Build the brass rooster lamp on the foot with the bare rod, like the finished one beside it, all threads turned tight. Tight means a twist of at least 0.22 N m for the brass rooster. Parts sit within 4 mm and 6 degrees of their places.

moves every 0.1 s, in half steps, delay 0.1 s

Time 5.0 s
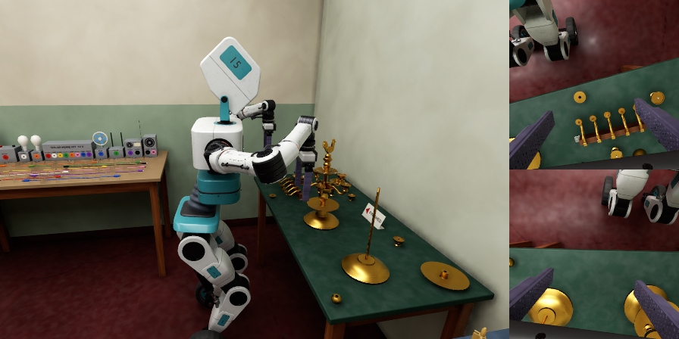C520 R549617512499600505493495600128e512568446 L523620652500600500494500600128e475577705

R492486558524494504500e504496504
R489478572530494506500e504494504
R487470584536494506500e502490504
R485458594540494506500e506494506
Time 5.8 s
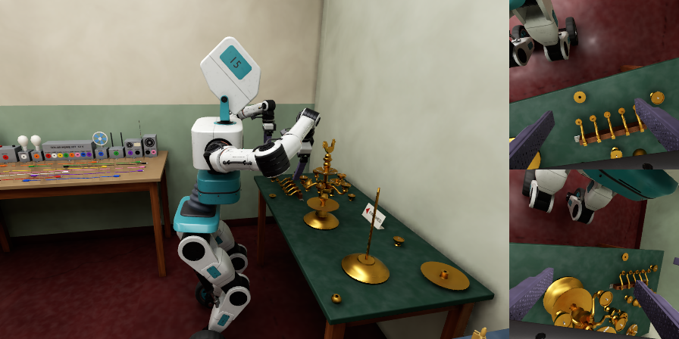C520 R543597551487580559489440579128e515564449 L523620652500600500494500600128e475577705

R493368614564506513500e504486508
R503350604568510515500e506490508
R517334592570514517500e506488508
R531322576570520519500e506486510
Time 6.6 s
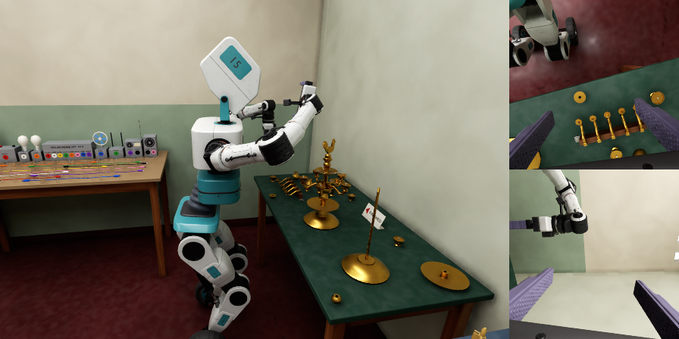C520 R556528583503494600524403493128e518556455 L523620652500600500494500600128e475577705

R606376497550540542500e510478522
R616404487544542546500e510476524
R620440481536544552500
R620472473528544554500
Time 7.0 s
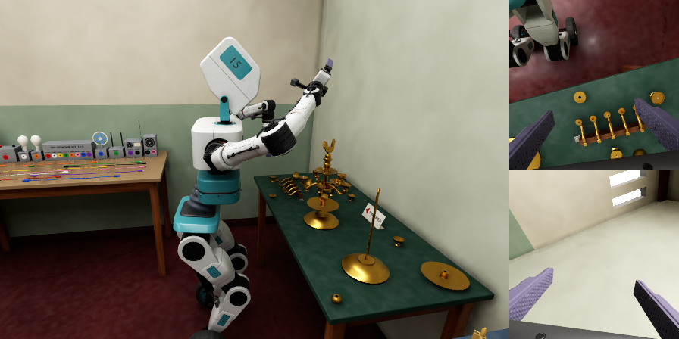C520 R581506581539471587546424454128e520550460 L523620652500600500494500600128e475577705

R612502469522544556500e508476526
R600532467514544558500e506474526
R582560467506542560500e504474526
R564578467500538560500e502474526
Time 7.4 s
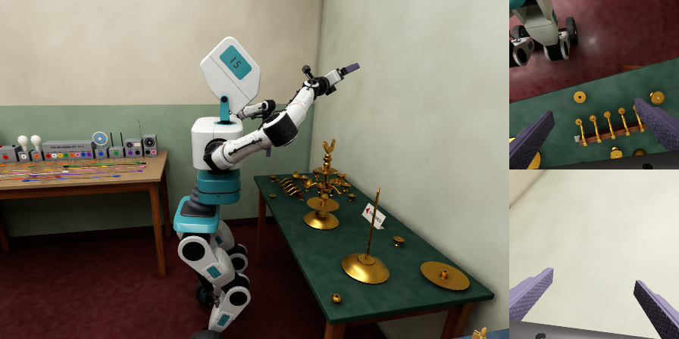C520 R602512575574487567555453431128e521544466 L523620652500600500494500600128e475577705

R544590464496534560500e500474526
R524592458494532558500e496474522
R504584452492530554500e494478516
R490570446492524550500e492482510
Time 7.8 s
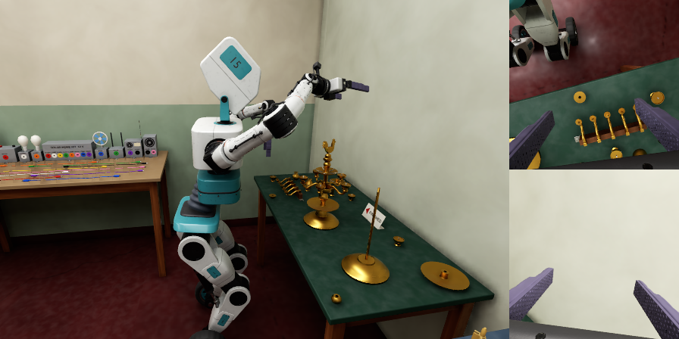C520 R608531566585524547552473419128e521539470 L523620652500600500494500600128e475577705

R478556446494518546500e488484504
R470542446496514542500
R464532452496510540500
R460522460498506534500
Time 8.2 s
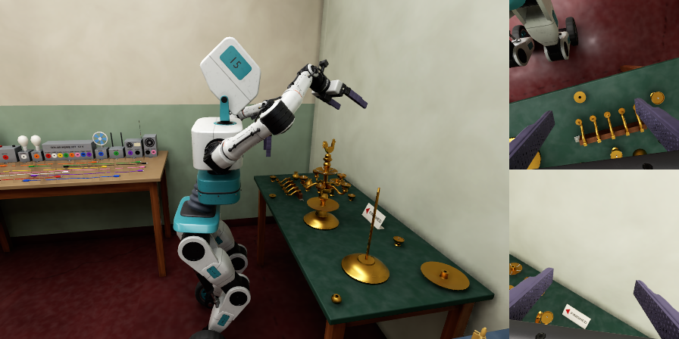C520 R602541554577552537550487414128e518537469 L523620652500600500494500600128e475577705

R460516468500502530500e488490494
R462512472500500526500e486490494
R466506478500500520500
R470506484500498516500
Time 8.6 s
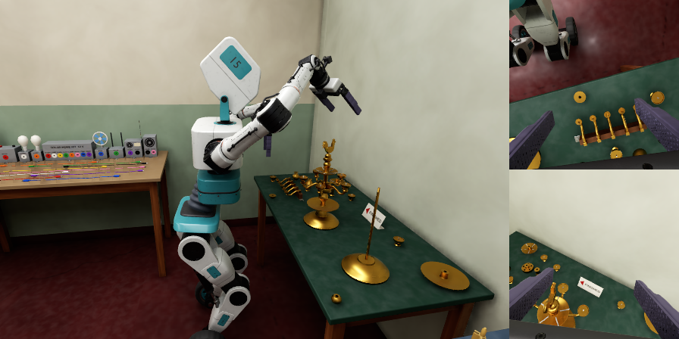C520 R594544548566566536551497414128e515536468 L523620652500600500494500600128e475577705

R478502490500498514500 L500500500
R484502494
R492500498500500504500
R498500498
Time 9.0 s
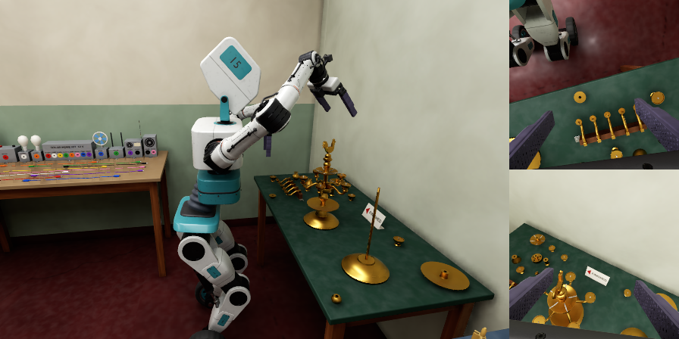C520 R590544546561570537552500415128e515536467 L523620652500600500494500600128e475577705

hold
hold
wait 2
L500500494498500500500
L502498482492502500500
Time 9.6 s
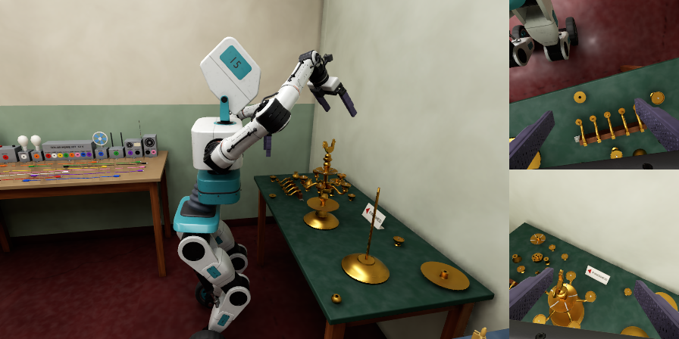C520 R590544546560571537552500415128e515536467 L523620652500600499494501600128e475577705

L504494466486504500500
L504488452480506500500e506488496
L505484438474508500500
L505476424468508500500
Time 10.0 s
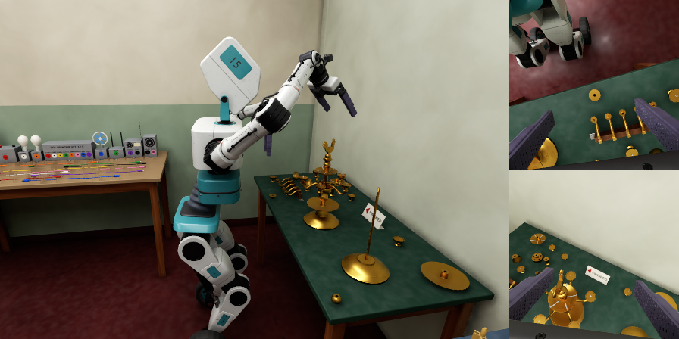C520 R590544546560571537552500415128e515536467 L524618642500599485498515599128e476575705

L505466412462508500500
L505452400456508500500e510488496
L503438390452506500500e510484496
L501420382446506502500e514488496
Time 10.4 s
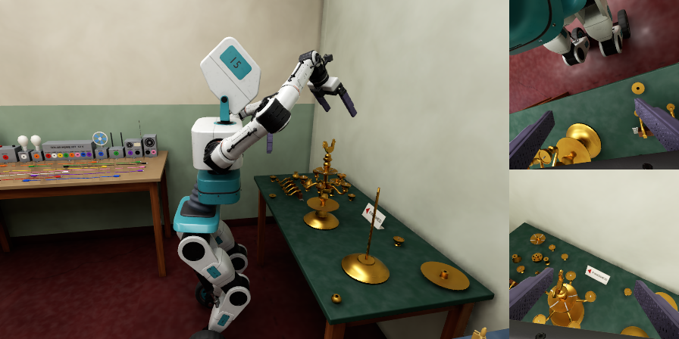C520 R590544546560571537552500415128e515536467 L525608621498590456504544590128e479573704

L503400380440504502500e516488494
L505380382436500503500e514486494
L507358386432498505500e514484494
L513338398430494507500e516484492
